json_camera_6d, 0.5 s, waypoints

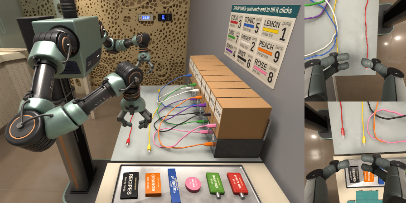R -66 99 714, 3 79 61, 100 -1 -4, 24, tips 0 -21 129, 12 20 130, -12 20 131. L -52 -197 1263, 3 94 33, -99 -1 13, 25, tips 0 21 129, 12 -21 131, -12 -21 130. Base. Camera 592, -3 -88 -47
{"right": {"position": [-0.066, 0.099, 0.714], "rotation": [0.020, -0.609, 0.793, 0.999, -0.014, -0.036], "gripper": 0.024, "thumb": [0.000, -0.021, 0.129], "index": [0.012, 0.020, 0.130], "middle": [-0.012, 0.020, 0.131]}, "left": {"position": [-0.052, -0.197, 1.263], "rotation": [-0.129, 0.332, -0.934, -0.991, -0.011, 0.133], "gripper": 0.025, "thumb": [0.000, 0.021, 0.129], "index": [0.012, -0.021, 0.131], "middle": [-0.012, -0.021, 0.130]}, "base": [0.000, 0.000, 0.000]}

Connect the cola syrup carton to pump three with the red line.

{"right": {"position": [-0.066, 0.099, 0.715], "rotation": [0.020, -0.606, 0.795, 0.999, -0.012, -0.035], "gripper": 0.025, "thumb": [0.000, -0.021, 0.130], "index": [0.012, 0.020, 0.131], "middle": [-0.012, 0.020, 0.131]}, "left": {"position": [-0.052, -0.197, 1.263], "rotation": [-0.129, 0.332, -0.934, -0.991, -0.011, 0.133], "gripper": 0.025, "thumb": [0.000, 0.021, 0.129], "index": [0.012, -0.021, 0.131], "middle": [-0.012, -0.021, 0.131]}, "base": [-0.002, 0.098, 0.005]}
